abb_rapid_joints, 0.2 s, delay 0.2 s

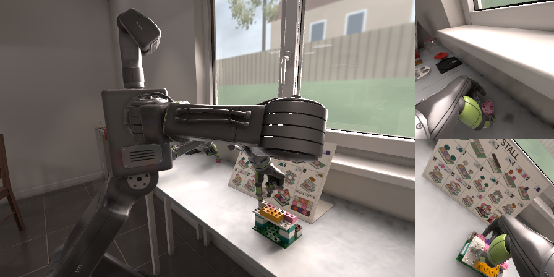R joints 93 60 -114 131 46 -57 68, 399 -182 874, -8 -2 -100, 95 31 -8, 19, tips 15 23 124, 16 70 125, 6 43 74, -10 40 66, -22 39 59. L joints 11 27 8 93 -5 -72 86, 522 495 802, 50 -7 -87, -13 -99 0, 30, tips 15 -16 124, 15 -78 126, 6 -44 74, -10 -40 66, -21 -39 60. Torso joints 408. Base. Camera -19 -738 1234, 35 91 -22, 93 -37 -3
T_ROB_R: MoveAbsJ [93.3,59.7,-114.3,130.6,45.6,-56.7,68.1], vmax, fine, tool0;
T_ROB_R: g_MoveTo 19.2;
T_ROB_R: Set_thumb [15.4,22.6,123.9];
T_ROB_R: Set_index [15.6,70.4,125.0];
T_ROB_R: Set_middle [6.3,43.3,73.7];
T_ROB_R: Set_ring [-10.1,40.4,65.7];
T_ROB_R: Set_little [-21.6,39.0,59.2];
T_ROB_L: MoveAbsJ [11.4,26.8,8.2,92.6,-5.4,-72.3,86.2], vmax, fine, tool0;
T_ROB_L: g_MoveTo 30.2;
T_ROB_L: Set_thumb [15.3,-15.6,124.3];
T_ROB_L: Set_index [15.0,-78.0,125.5];
T_ROB_L: Set_middle [6.3,-43.6,74.0];
T_ROB_L: Set_ring [-10.2,-40.4,65.7];
T_ROB_L: Set_little [-21.2,-39.0,59.6];
Set_torso [407.7];
Set_base [0.0,0.0,0.0];

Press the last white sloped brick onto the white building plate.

T_ROB_R: MoveAbsJ [97.5,62.5,-118.5,127.7,55.2,-43.9,44.8], vmax, fine, tool0;
T_ROB_R: g_MoveTo 14.7;
T_ROB_R: Set_thumb [15.3,24.4,124.0];
T_ROB_R: Set_index [15.0,67.7,124.8];
T_ROB_R: Set_middle [5.7,43.1,74.0];
T_ROB_R: Set_ring [-10.2,40.6,65.7];
T_ROB_R: Set_little [-21.0,39.3,58.9];
T_ROB_L: MoveAbsJ [11.5,26.9,8.3,92.7,-5.3,-72.5,86.2], vmax, fine, tool0;
T_ROB_L: g_MoveTo 30.5;
T_ROB_L: Set_thumb [15.4,-15.6,124.3];
T_ROB_L: Set_index [14.9,-78.3,125.5];
T_ROB_L: Set_middle [6.3,-43.9,73.3];
T_ROB_L: Set_ring [-10.2,-40.3,65.1];
T_ROB_L: Set_little [-20.8,-39.0,59.6];
Set_torso [406.7];
Set_base [0.2,-0.1,0.0];
